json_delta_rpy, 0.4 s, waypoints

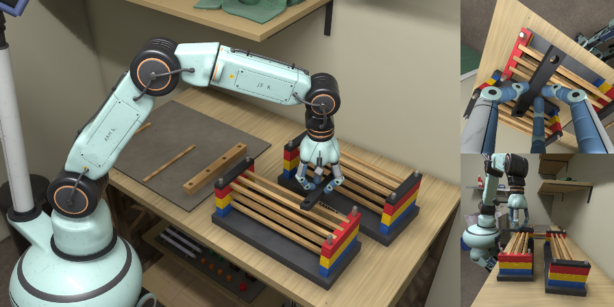R 352 -429 242, 2 -3 -100, -4 100 -3, 20, tips 0 -24 146, 11 10 144, -12 10 144. Base. Camera -426 -884 1033, 57 55 -61, 67 -74 -4

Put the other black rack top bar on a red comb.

{"arm": {"position": {"x": 0.4, "y": -44.7, "z": -25.3}, "rotation": {"roll": -0.3, "pitch": -0.3, "yaw": -0.3}, "grip": 0.04, "thumb": {"thumb_x": 0.0, "thumb_y": 7.0, "thumb_z": -2.4}, "index": {"index_x": -1.2, "index_y": -4.1, "index_z": -1.3}, "middle": {"middle_x": 1.2, "middle_y": -4.0, "middle_z": -1.3}}, "base": {"forward": -0.1, "left": 0.0, "turn_left": 0.0}}
